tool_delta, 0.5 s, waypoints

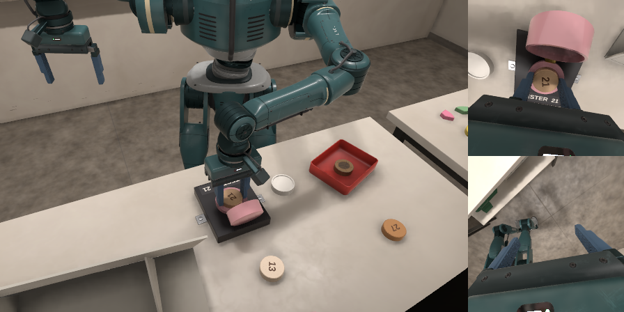R -370 420 709, 0 100 0, -100 0 -2, 110. L 14 581 487, 0 100 -1, -91 0 -41, 48. Base. Camera 633, 2 68 73, 100 -3 0

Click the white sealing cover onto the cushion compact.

R500500500 L500500497500500500516
